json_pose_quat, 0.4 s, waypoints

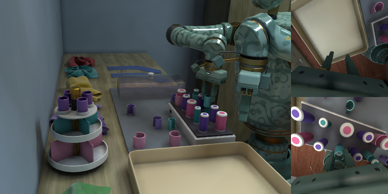R 363 36 914, 1 0 -100, 46 -89 0, 28. L 462 413 1022, 1 1 -100, -63 -77 -1, 37. Base. Camera 908 1020 1331, -26 -90 -36, -96 26 4
{"right": {"position": [0.363, 0.036, 0.914], "rotation": [0.000, 0.971, 0.237, 0.004], "gripper": 0.028}, "left": {"position": [0.462, 0.413, 1.022], "rotation": [0.004, -0.942, 0.336, -0.003], "gripper": 0.037}, "base": [0.000, 0.000, 0.000]}

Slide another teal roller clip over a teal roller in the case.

{"right": {"position": [0.363, 0.037, 0.866], "rotation": [-0.001, 0.971, 0.238, 0.001], "gripper": 0.017}, "left": {"position": [0.464, 0.413, 1.021], "rotation": [0.003, -0.942, 0.337, -0.002]}, "base": [0.000, 0.000, 0.001]}
